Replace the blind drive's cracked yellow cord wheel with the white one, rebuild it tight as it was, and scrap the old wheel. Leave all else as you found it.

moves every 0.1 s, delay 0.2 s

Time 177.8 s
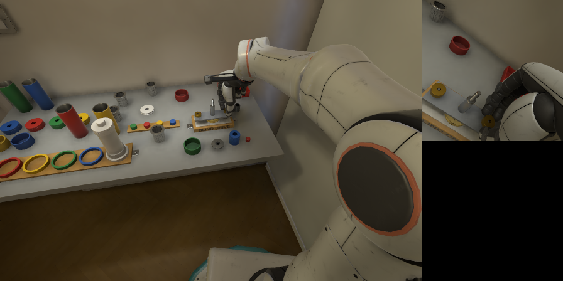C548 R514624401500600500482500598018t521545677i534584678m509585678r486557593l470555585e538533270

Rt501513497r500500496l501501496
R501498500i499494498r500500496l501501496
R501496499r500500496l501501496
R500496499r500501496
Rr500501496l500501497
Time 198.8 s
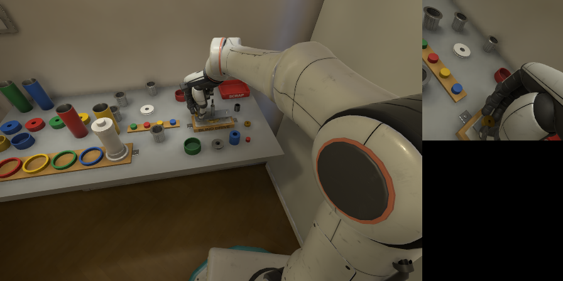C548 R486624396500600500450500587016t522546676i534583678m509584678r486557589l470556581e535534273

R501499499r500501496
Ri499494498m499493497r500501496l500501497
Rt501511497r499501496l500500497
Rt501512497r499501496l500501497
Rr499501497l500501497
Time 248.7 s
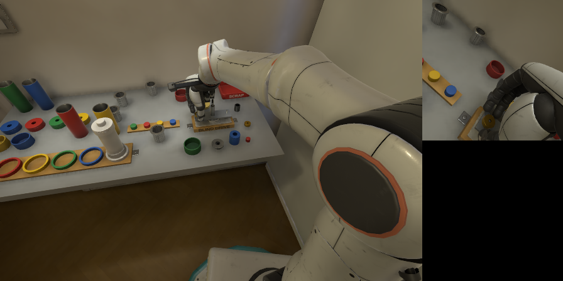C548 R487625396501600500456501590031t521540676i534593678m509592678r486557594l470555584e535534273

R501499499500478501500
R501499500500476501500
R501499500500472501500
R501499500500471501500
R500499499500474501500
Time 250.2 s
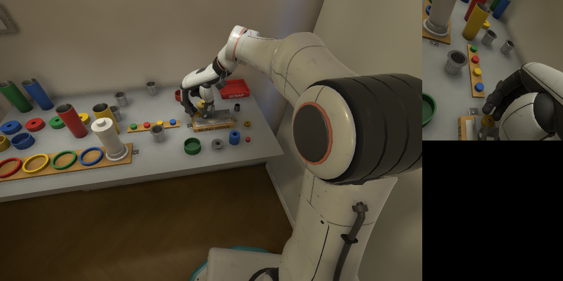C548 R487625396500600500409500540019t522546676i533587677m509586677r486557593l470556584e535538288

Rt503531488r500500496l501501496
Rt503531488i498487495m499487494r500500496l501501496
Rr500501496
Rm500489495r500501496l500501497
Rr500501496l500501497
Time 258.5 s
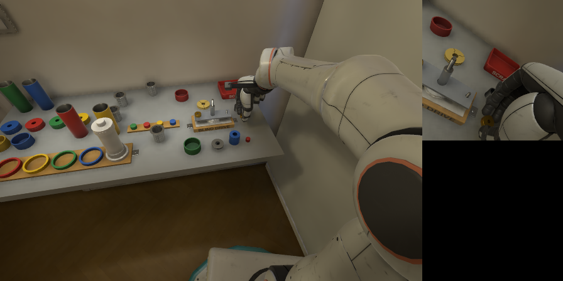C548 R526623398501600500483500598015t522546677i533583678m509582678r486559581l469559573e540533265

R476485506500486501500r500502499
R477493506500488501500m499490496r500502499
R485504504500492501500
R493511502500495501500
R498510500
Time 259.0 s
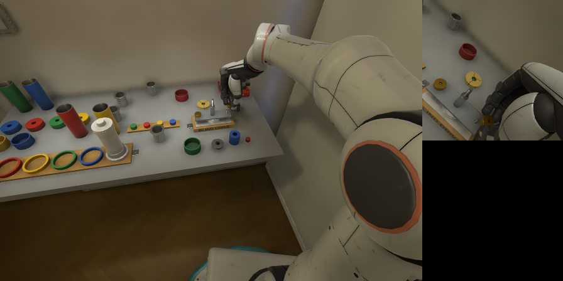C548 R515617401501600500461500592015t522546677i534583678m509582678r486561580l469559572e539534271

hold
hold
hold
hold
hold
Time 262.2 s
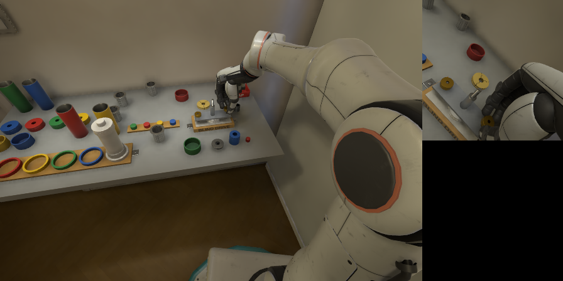C548 R514622402500600500458500591014t521546677i533582677m508581678r486561580l469559572e539534273

R501504499
R501508499500502500500t500516495
R501506499500510500500
R500502499500518500500
R500502499500521500500
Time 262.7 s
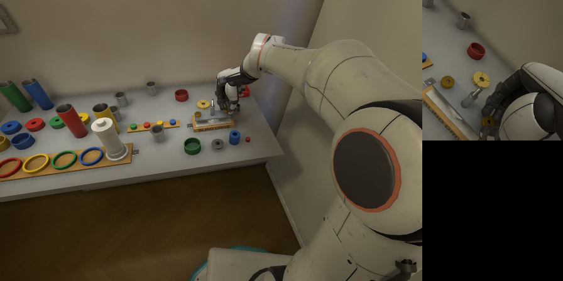C548 R514624402500600500461500592014t521546677i533582678m508581678r486561580l469559572e539534272

R500502499500522500500
R500502499500523499500
R500502499500521499500
R500502499500513499500
hold
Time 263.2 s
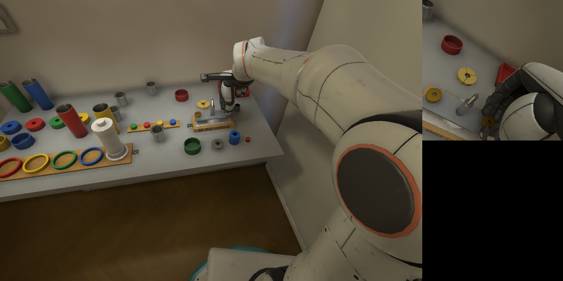C548 R514624402499600500504500600014t520546677i533582678m508581678r486561580l469559572e538533270

R500502499500501500500
hold
hold
Rt501512497i499497499m500493497
Rt500504499i500499500m500497499
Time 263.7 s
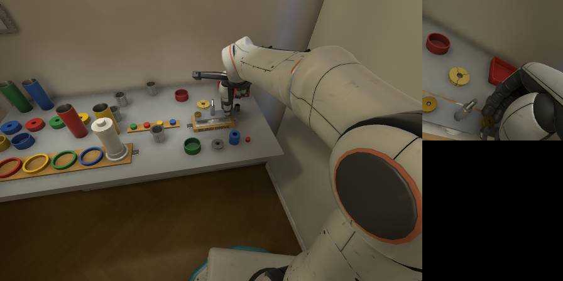C548 R514624402500600501508499600016t520545677i534582678m508581678r486561580l469559572e537533270

Rt500499500i500501500m500501500
Rt500499500i500501500m500501500
Rt500498500i500502500m500502500
Rt500498500i500503500m500502500
Rt500495500i500507500m500507500r500499502l500499502
Rt501491500i500512500m500516500r500500505
Rt501489500i500514500m500517500r500499506l501497507
Rt501494500m500510500r500499504l501499504
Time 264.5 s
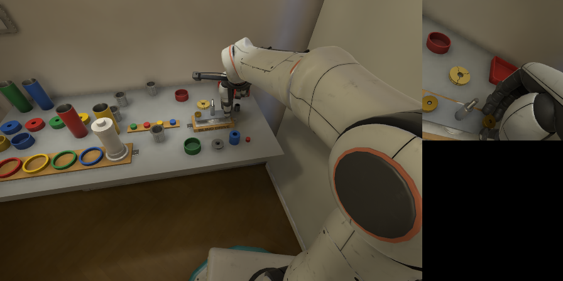C548 R514625402500600500508500600031t520538677i534591678m508591678r486560582l469558574e537533270

Rr500496506l502497505
Rr500497505l501498504
R501499501500499500500r500499506l501498504
R500499506500492500500r500500503
R498499512500485500500r500500503l500501502
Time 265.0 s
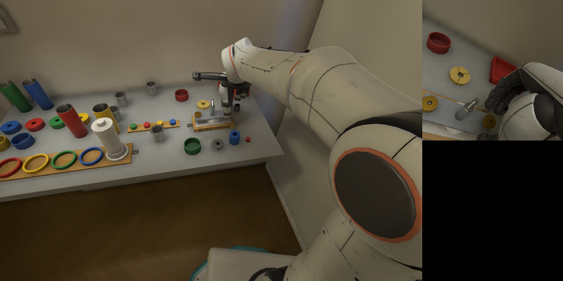C548 R514625402500600500507500600047t521532677i534601678m508601678r486557591l470554582e537533270

R490499514500483500500
R482498513500485500500
R486498519501491500500l500500501
R498499524501497501500t501507499
R515499520t498508499
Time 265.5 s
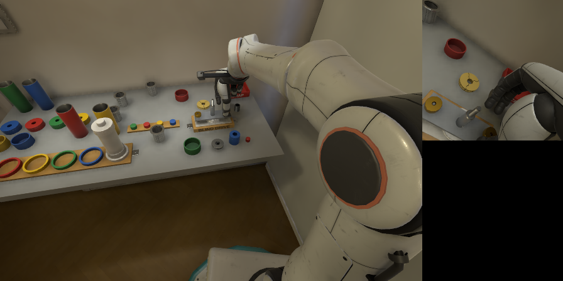C548 R508625409501600500482501598053t524526678i534601678m508601678r486557594l470555584e536535279

R526499510t495507499
R527499493t491502499
R519500478t492497500
R501500474t495494501
R486500477t499491501
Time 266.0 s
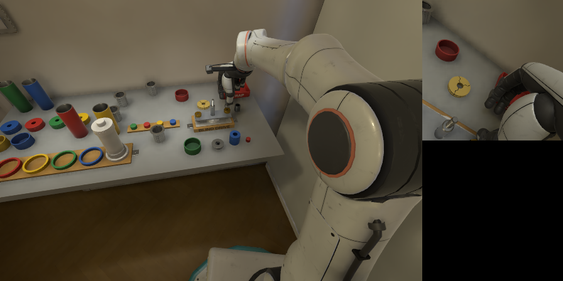C548 R517625411499600500482500598039t519541675i534601678m508601678r486557594l469555585e538535278

R477500491t503493501
R476499505t507497501
R485499518t509503500
R497499525t507509500
R514499521t502512499
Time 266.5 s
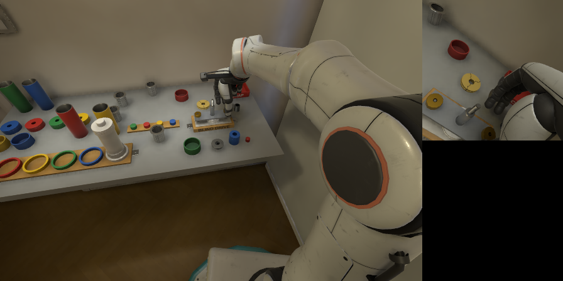C548 R508625409500600500482500598057t522522677i534601678m508601678r486557594l469555585e537535278

R526499510t497510499
R528499493t492505499
R520500478t491498500
R505500475t494493501
R492500479t498490502
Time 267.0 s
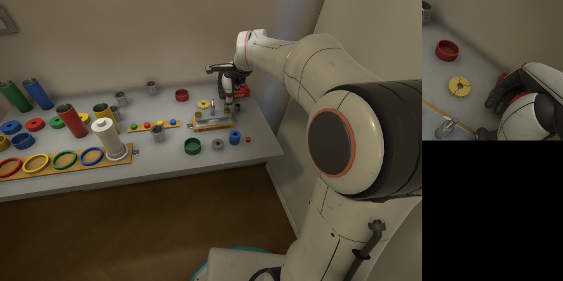C548 R517625411499600500482500598037t521542675i534601678m508601678r486557594l469555585e538535278

R481500489t501491501
R476500499t504494501
R480500511t507500500
R488499519t507506500
R501499523t504510500
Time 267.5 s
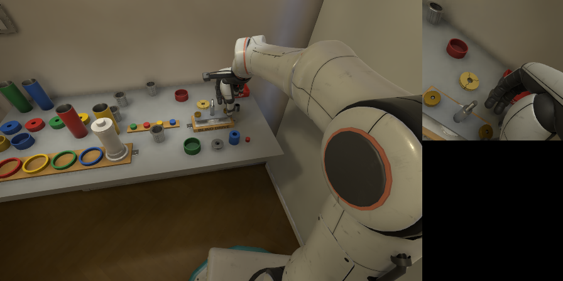C548 R509625408500600500482500598057t519522677i534601678m508601678r486557594l469555585e537535277

R512499521t500512499
R522499512t496509499
R526499500t492507499
R521499487t493502500
R514499481t497498500
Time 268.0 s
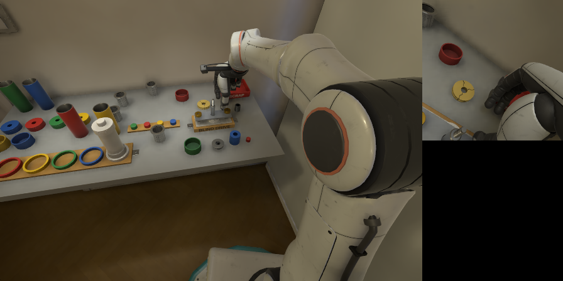C548 R513625415500600500482500598044t525536676i534601678m508601678r486557594l469555585e537536283

R507499486t499496500
Rt501496500
R500499499
hold
hold
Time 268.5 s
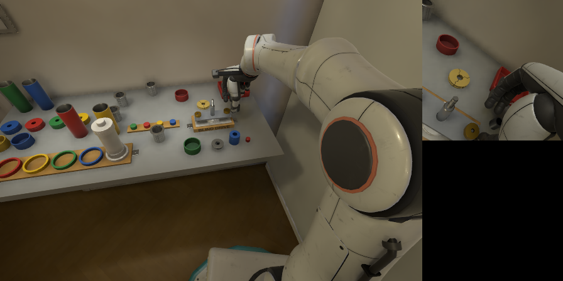C548 R518625410499600500482500598047t521533676i534601678m508601678r486557594l469555585e538535278

hold
R494499491
R487499484
R480499488
R477499498
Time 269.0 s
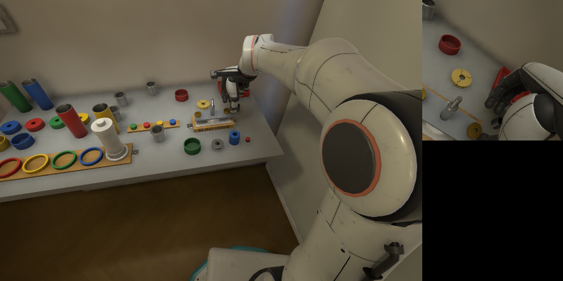C548 R516625407500600500482500598048t518532676i534601678m508601678r486557594l469555585e538534275

R480499510t505504500
R488499520t505508500
R501499523t502510499
R512499521t499510499
R521499511t496506499
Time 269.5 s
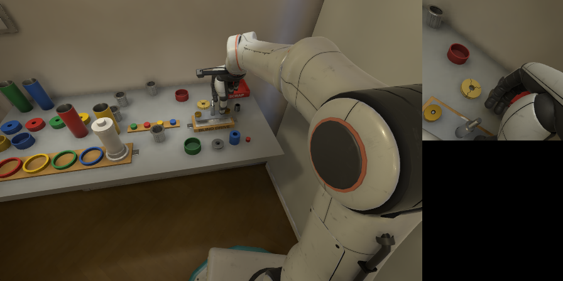C548 R508625412500600500482500598048t526531677i534601678m508601678r486557594l469555585e536536281

R525499500t496501500
R521499487t498497500
R512499479t499496500
R500499477
R489499480t500497501
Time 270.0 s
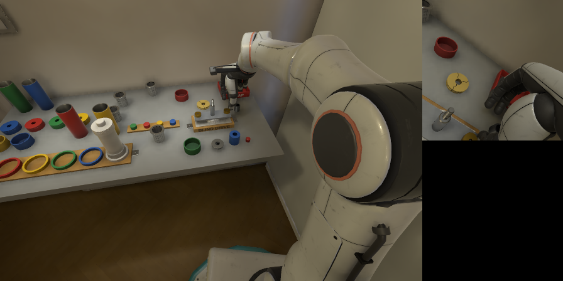C548 R518625411499600500482500598045t521535676i534601678m508601678r486557594l469555585e538535279

R480499489
R476499499
R480500511t504503500
R488499520t505507499
R500499524t503511498
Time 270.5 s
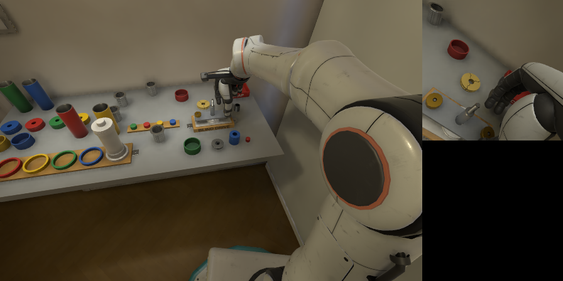C548 R509625408500600500482500598056t520523678i534601678m508601678r486557594l469555585e537535277

R512499522t499512498
R521499511t496507499
R525499501t493504499
R520499488t496498500
R513499481t498496501
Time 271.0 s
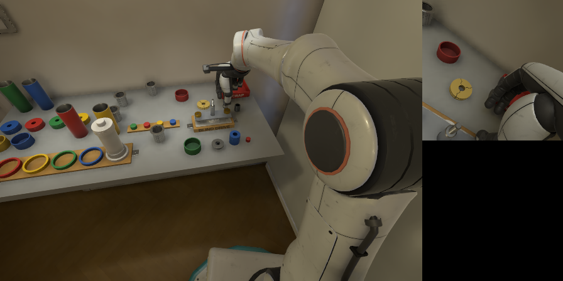C548 R515625415500600500482500598043t523537676i534601678m508601678r486557594l469555585e537536283

R506499486t500496501
hold
hold
hold
R500499499500492500500t500503500i500498500m500497500
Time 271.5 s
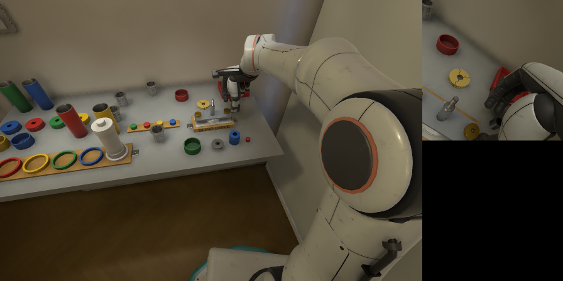C548 R518625410500600500482500598047t521532677i534601678m508601678r486557594l469555585e538535278

R500499497500484500500t500505500i500495500m500495500
R499499490500482500500t500505500
R497499483500482500500t500504500i500495500m500495500
R493499480500482500500t501500500i500499500m500499500
R491499483500482501500t500504499i500498499m500498499r500500499l501501499
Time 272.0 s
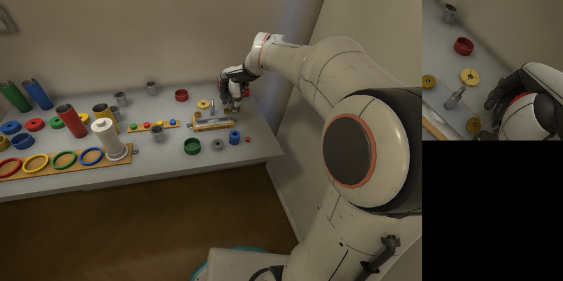C548 R517625405500600500455500589035t521538677i534595678m508595678r486557594l469555585e539535277

R493500489499481501500t500501500i500498500m501498500r499500500l501500500
R496500495499482501500t500502500i500499500m500498500
R499500498500489501500t500507499i500497500m500497499r500501497l500500498
Rt500501500i500499500m500499500r501500500l500500501
Rt500502500i500499500m500498500r501500500l501500500
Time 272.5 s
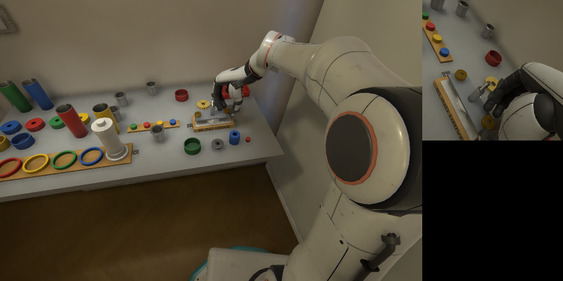C548 R514625401500600501433499574030t522541676i534593678m509592677r485557593l470555584e540535279

Rt500497501i500501501m500501501r500500502l500500501
hold
hold
hold
R501500499l501500500
Ri500500499
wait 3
Rt500506500i500496501m500494500
